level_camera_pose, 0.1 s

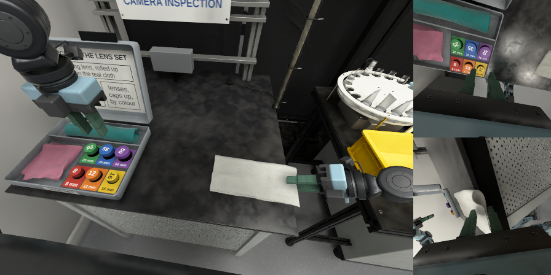R 248 463 215, -80 54 27, 51 84 -18, 26. L -255 284 264, 0 100 0, 99 0 -14, 28. Base. Head 8 50. Camera 467, 0 77 64, 100 0 0
R562616304420554527551584482026 L436571316500600500599500486028 B500500500 E500500

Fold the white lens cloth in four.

R562615304420554527551584482024
